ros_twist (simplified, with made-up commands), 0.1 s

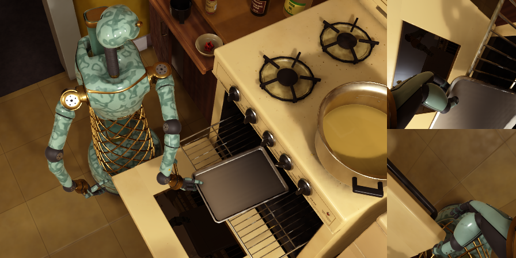R 248 -155 27, -15 96 -24, 4 -24 -97, 69, tips 13 -2 104, 18 81 106, 3 80 105. L 456 229 193, 24 96 -12, 3 12 99, 2, tips 12 -36 102, 16 -50 104, 3 -50 104. Camera 1214 -191 2097, -46 22 -86, 36 93 4

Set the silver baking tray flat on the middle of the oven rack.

right_twist: {linear: {x: 0.000, y: 0.000, z: 0.000}, angular: {x: 0.00, y: 0.00, z: 0.00}}
right_gripper: {position: 0.070}
right_thumb: {thumb_x: 0.000, thumb_y: 0.000, thumb_z: 0.000}
right_index: {index_x: 0.000, index_y: 0.000, index_z: 0.000}
right_middle: {middle_x: 0.000, middle_y: 0.000, middle_z: 0.000}
left_twist: {linear: {x: 0.000, y: 0.000, z: 0.000}, angular: {x: 0.00, y: 0.00, z: 0.00}}
left_gripper: {position: 0.012}
left_thumb: {thumb_x: -0.002, thumb_y: 0.056, thumb_z: 0.010}
left_index: {index_x: 0.006, index_y: -0.038, index_z: 0.001}
left_middle: {middle_x: -0.008, middle_y: -0.039, middle_z: 0.011}
